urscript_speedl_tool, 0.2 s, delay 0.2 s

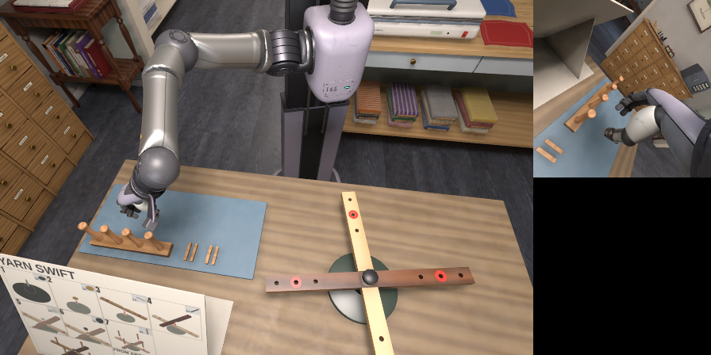R -299 563 293, 1 100 0, -98 1 17, 33, tips 13 16 104, 20 62 105, 5 62 105, -9 34 56. Base. Camera 756, -4 83 56, 100 5 0

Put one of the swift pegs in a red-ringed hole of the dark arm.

speedl(in_tool([0.031, 0.026, 0.071, -0.02, 0.03, 0.04]), a=5)
rq_move(150)
set_thumb([0.000, 0.000, 0.000])
set_index([0.000, 0.000, 0.000])
set_middle([0.000, 0.000, 0.000])
set_ring([0.000, 0.000, 0.000])
set_base([0.000, 0.000, 0.00])
